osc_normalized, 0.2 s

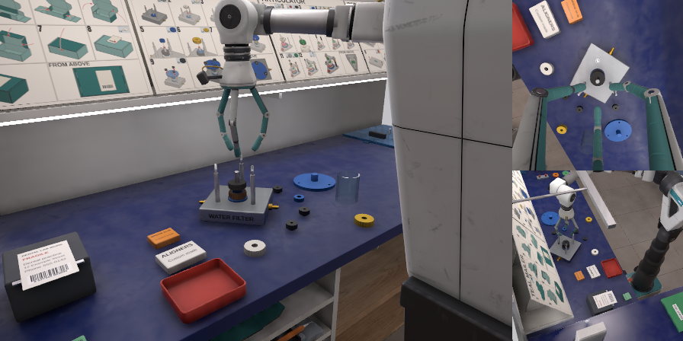R 612 -183 170, 0 0 -100, 67 -74 0, 54, tips 0 -33 200, 29 17 199, -29 17 199. Base. Camera -56 272 408, 75 -56 -35, -60 -80 -2

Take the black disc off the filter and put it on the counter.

[0.008, 0.030, -0.025, 0.000, 0.000, 0.000, 0.39, 0.000, 0.000, 0.000, 0.000, 0.000, 0.000, 0.000, 0.000, 0.000, 0.000, 0.000, 0.000]
